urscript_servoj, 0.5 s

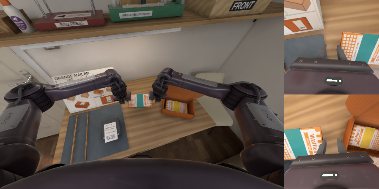R joints 75 30 -88 92 -75 -29 145, 541 -99 127, 31 -1 -95, 4 -100 2, 35. L joints 75 35 -90 96 -75 -29 150, 530 130 126, 30 3 -95, 5 -100 -2, 35. Torso joints 801. Base. Head 0 52. Camera 133 0 705, 62 0 -79, 0 -100 0
servoj([1.3077, 0.5275, -1.5430, 1.6042, -1.3021, -0.5070, 2.5305]) # right
rq_move(174) # right
servoj([1.3175, 0.6131, -1.5637, 1.6794, -1.3082, -0.5065, 2.6234]) # left
rq_move(175) # left
set_torso([0.801])
set_base([0.000, 0.000, 0.0000])
set_head([-0.0010, 0.8997])

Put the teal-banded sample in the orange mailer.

servoj([1.3061, 0.5258, -1.5382, 1.6083, -1.2918, -0.4998, 2.5266]) # right
rq_move(170) # right
servoj([1.3160, 0.6136, -1.5585, 1.6843, -1.2950, -0.5000, 2.6177]) # left
rq_move(170) # left
set_base([0.001, -0.011, -0.0263])
